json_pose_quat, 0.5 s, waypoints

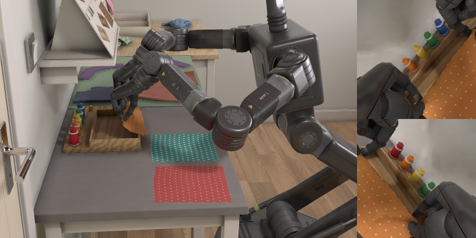R 596 14 875, 7 -1 -100, 94 33 7, 0, tips 15 40 123, 17 53 123, 7 45 63, -10 43 56, -22 42 51. L 598 175 875, 8 -1 -100, -93 35 -7, 0, tips 15 -41 123, 17 -54 124, 6 -45 63, -10 -43 56, -22 -42 51. Base. Camera 580 1683 1478, -9 -92 -38, -99 10 0
{"right": {"position": [0.596, 0.014, 0.875], "rotation": [0.032, 0.577, 0.816, 0.019], "gripper": 0.000, "thumb": [0.015, 0.040, 0.123], "index": [0.017, 0.053, 0.123], "middle": [0.007, 0.045, 0.063], "ring": [-0.010, 0.043, 0.056], "little": [-0.022, 0.042, 0.051]}, "left": {"position": [0.598, 0.175, 0.875], "rotation": [0.029, -0.568, 0.822, -0.025], "gripper": 0.000, "thumb": [0.015, -0.041, 0.123], "index": [0.017, -0.054, 0.124], "middle": [0.006, -0.045, 0.063], "ring": [-0.010, -0.043, 0.056], "little": [-0.022, -0.042, 0.051]}, "base": [0.000, 0.000, 0.000]}

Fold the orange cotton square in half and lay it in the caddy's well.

{"right": {"position": [0.610, 0.015, 0.865], "rotation": [0.023, 0.577, 0.816, 0.014], "thumb": [0.016, 0.049, 0.119], "index": [0.018, 0.045, 0.120], "middle": [0.007, 0.045, 0.064], "little": [-0.021, 0.041, 0.052]}, "left": {"position": [0.612, 0.176, 0.865], "rotation": [0.024, -0.568, 0.822, -0.017], "thumb": [0.016, -0.049, 0.120], "index": [0.018, -0.046, 0.121], "little": [-0.021, -0.042, 0.051]}, "base": [0.000, 0.000, -0.001]}
